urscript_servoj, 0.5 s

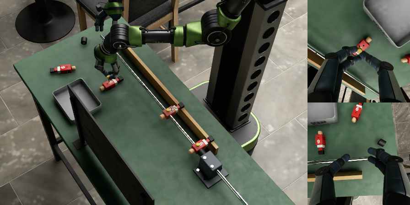R joints 24 -14 105 49 -88 52, 458 -261 120, 51 3 -86, 5 -100 -1, 42, tips 0 -30 145, 12 29 147, -12 29 147. L joints -32 16 73 10 -54 158, 539 -70 93, -1 7 -100, 66 -75 -6, 0, tips 0 11 144, 12 -10 146, -12 1 143. Torso joints 821. Base. Camera 997 987 1530, -31 -48 -82, -85 53 1
servoj([0.4141, -0.2394, 1.8405, 0.8555, -1.5332, 0.9055]) # right
rq_move(170) # right
set_thumb([0.000, -0.030, 0.145]) # right
set_index([0.012, 0.029, 0.147]) # right
set_middle([-0.012, 0.029, 0.147]) # right
servoj([-0.5511, 0.2866, 1.2668, 0.1793, -0.9364, 2.7651]) # left
rq_move(255) # left
set_thumb([0.000, 0.011, 0.144]) # left
set_index([0.012, -0.010, 0.146]) # left
set_middle([-0.012, 0.001, 0.143]) # left
set_torso([0.821])
set_base([0.000, 0.000, 0.0000])

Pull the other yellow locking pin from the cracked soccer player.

servoj([0.4761, -0.2246, 1.8313, 0.8510, -1.5941, 0.8675]) # right
servoj([-0.5598, 0.3219, 1.1698, 0.2107, -0.8746, 2.7587]) # left
set_thumb([0.000, 0.005, 0.142]) # left
set_index([0.012, 0.001, 0.141]) # left
set_base([0.000, 0.000, -0.0001])
